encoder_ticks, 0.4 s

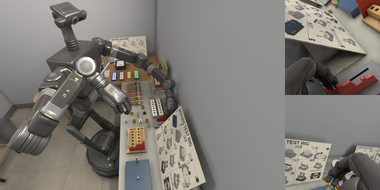R joints 91 68 -54 127 72 -104 72, 398 -303 466, 11 7 -99, 93 -35 7, 13, tips 15 33 124, 24 61 125, 7 61 125, -10 40 66, -21 39 60. L joints 64 18 -78 55 93 -49 -45, 568 37 87, 0 0 -100, -34 94 0, 8, tips 15 -35 125, 24 -57 126, 6 -58 126, -9 -40 66, -21 -39 60. Torso joints 385. Base. Camera 599 -689 928, -21 71 -67, 97 25 -4
3081,2827,1437,3494,2872,865,2863,13,15,33,124,24,61,125,7,61,125,-10,40,66,-21,39,60,2777,2250,1157,2675,3109,1490,1537,8,15,-35,125,24,-57,126,6,-58,126,-9,-40,66,-21,-39,60,385,0,0,2048

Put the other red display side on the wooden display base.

3081,2827,1437,3493,2872,865,2863,12,15,33,124,24,60,125,7,61,125,-10,40,66,-21,39,60,2777,2250,1157,2674,3109,1489,1537,0,15,-38,124,23,-53,125,6,-53,125,-10,-40,66,-21,-39,59,385,0,0,2048
